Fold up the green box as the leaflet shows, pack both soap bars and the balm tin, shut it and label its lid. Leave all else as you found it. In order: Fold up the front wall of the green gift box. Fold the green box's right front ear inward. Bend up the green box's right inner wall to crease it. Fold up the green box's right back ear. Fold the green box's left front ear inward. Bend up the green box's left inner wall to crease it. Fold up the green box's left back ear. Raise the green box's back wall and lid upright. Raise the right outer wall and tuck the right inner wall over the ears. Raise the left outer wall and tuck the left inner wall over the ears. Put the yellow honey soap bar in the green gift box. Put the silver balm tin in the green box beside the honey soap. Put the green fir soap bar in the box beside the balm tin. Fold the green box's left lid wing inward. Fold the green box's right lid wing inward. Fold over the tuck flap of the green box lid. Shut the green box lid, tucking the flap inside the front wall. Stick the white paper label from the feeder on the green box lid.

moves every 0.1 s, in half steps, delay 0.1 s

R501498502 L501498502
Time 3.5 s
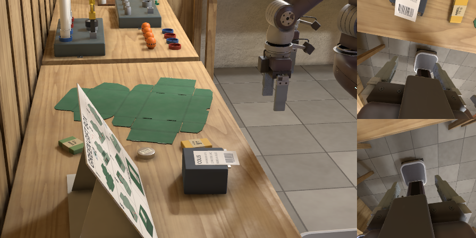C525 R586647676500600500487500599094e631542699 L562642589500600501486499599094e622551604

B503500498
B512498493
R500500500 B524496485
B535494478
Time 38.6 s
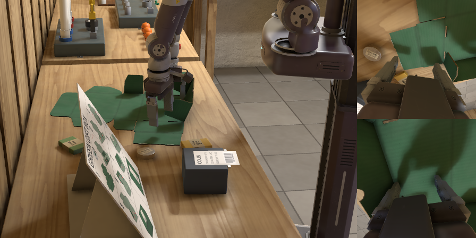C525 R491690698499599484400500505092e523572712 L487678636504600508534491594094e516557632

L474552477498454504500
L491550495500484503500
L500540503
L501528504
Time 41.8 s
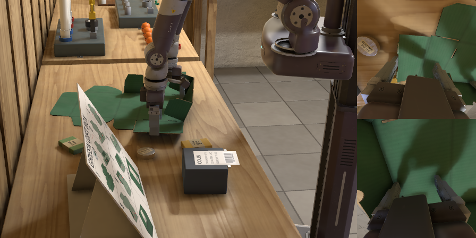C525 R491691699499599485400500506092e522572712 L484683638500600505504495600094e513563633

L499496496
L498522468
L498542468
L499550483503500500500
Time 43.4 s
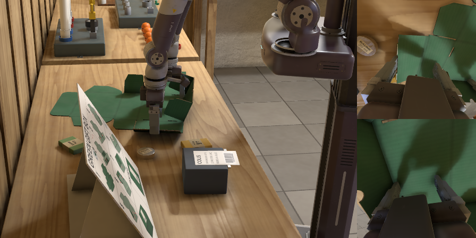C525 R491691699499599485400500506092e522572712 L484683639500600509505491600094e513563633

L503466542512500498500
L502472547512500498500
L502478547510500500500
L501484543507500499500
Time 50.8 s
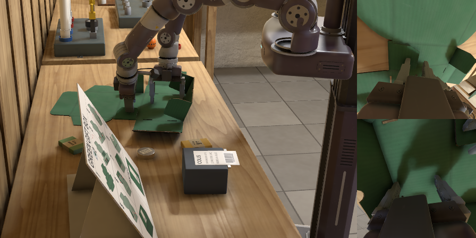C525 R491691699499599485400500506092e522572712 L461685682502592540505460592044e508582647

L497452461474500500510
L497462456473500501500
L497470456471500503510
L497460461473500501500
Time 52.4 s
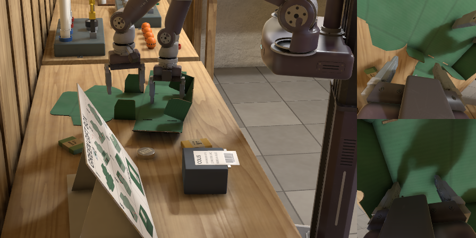C525 R491691699499599485400500506092e522572712 L459667666501600502600499509094e511567650

L500552500498516501500
L501558502
L500548500
L502528499
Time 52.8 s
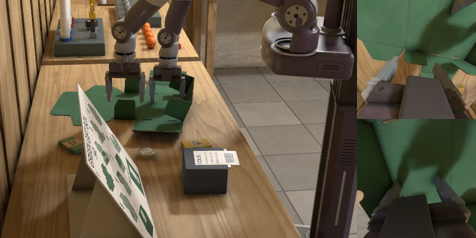C525 R491691699499599485400500506092e522572712 L459676666500600500600500494094e509574651

hold
hold
hold
hold
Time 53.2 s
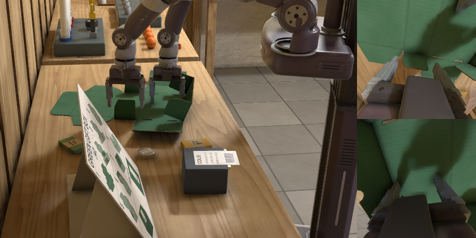C525 R491691699499599485400500506092e522572712 L459680666500600500600500495094e509576651

hold
L500500500
hold
L499502498
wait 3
L508506504
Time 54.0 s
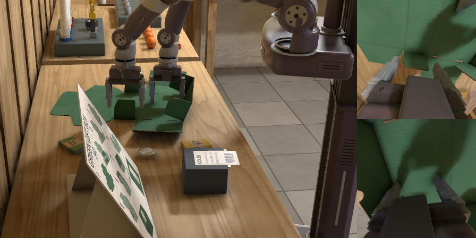C525 R491691699499599485400500506092e522572712 L459680665500600501600500495094e509576651

R505520496 L515512506
L517510505
L514500501
L514490499
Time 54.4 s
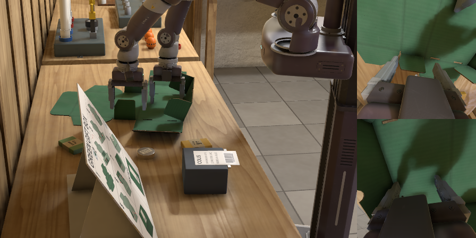C525 R491691699499599485400500506092e522572712 L461682666499600500600501495094e509576652

L519484498
L524478498498502494500
L532474498498502488500
L537476498500500487500
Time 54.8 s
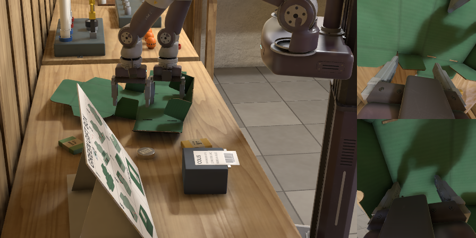C525 R491691699499599485400500506092e522572712 L464677666500600500600500494094e511570652

L543482496499500486500
L547486495498500478500
L550488495497500471500
L552498494498500476500
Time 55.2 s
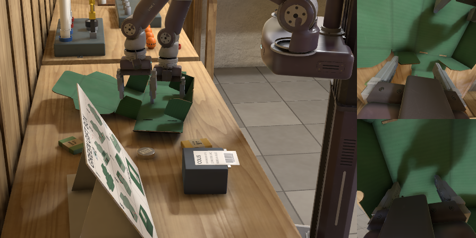C525 R491691699499599485400500506092e522572712 L471671666509600500599491494094e513565652

L552506494499500483500
L555514494
L552522494
L552534494498500501500
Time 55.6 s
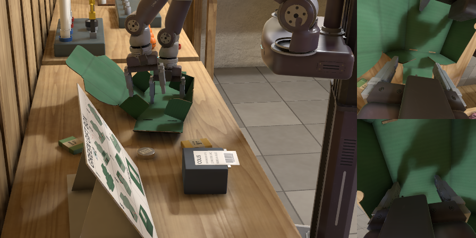C525 R491691699499599485400500506092e522572712 L479669666513599500599487494094e516560652

L547542495500500513500
L536546494502500512500
L522544495499500506496
L513540497499500496500
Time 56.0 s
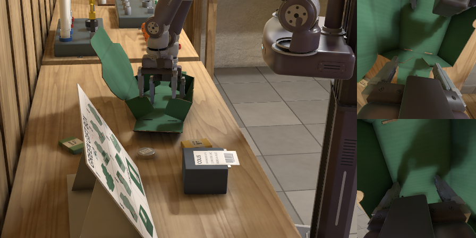C525 R491691699499599485400500506092e522573712 L485671665499600501600501494093e520555652

R505512496 L515540496500500490485
R497502500500500500500 L494502499500500500500
L492498499500500500514
hold
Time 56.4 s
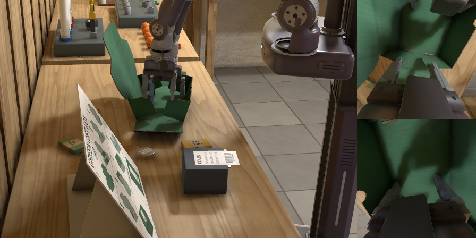C525 R491690699499599485400500506091e523572712 L484671665494600500600506494076e521554653

L507506499
hold
R499504498500500500460 L504510499
R499508498500500500460 L506518501
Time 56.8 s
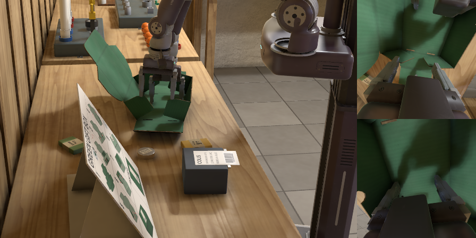C525 R490690699499599485400500506092e522572712 L484671665495600501600505494089e521554653

R500510500500500500514 L507524499499498496500
L509528498499498496503
R502512499499500498500 L509530498499500496492
R508512501 L513532497
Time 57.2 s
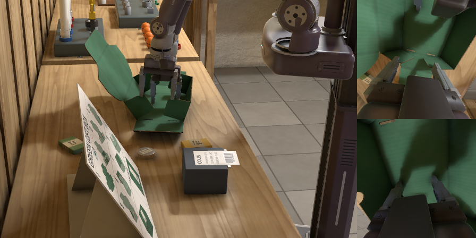C525 R489690699498599485400499506091e522572712 L484671666492600501600508495091e521554653

L513532497499500493491
L515532496
L513530497500500490492
L513532497
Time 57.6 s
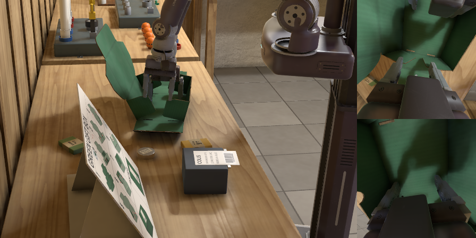C525 R489690699499599485400500506093e522573712 L485672666491600500599509495070e522554653

L510530497500500490492
L512532498
L510530497500500490493
L512532498498500488500
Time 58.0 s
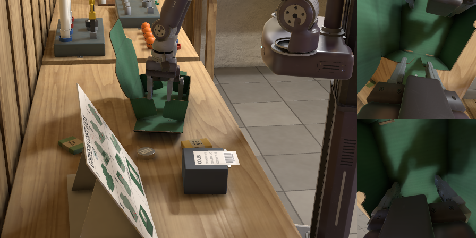C525 R489690699499599485400500506093e522573712 L486673666493600500600507495052e521555653

R510494500 L510530497500500487493
R516448500497498500500 L510532497501500486500
R508400506494500499473 L509528498500500487494
R499388527496504498500 L509528498
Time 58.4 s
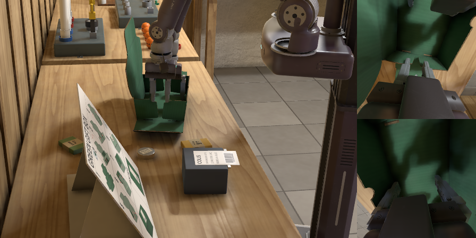C525 R491686699499599484400500505094e524568713 L487675666500600500600500495034e520557653

R493406552497516497463
R501450587498546491500
R510486613499570486480
R512500622499578483500
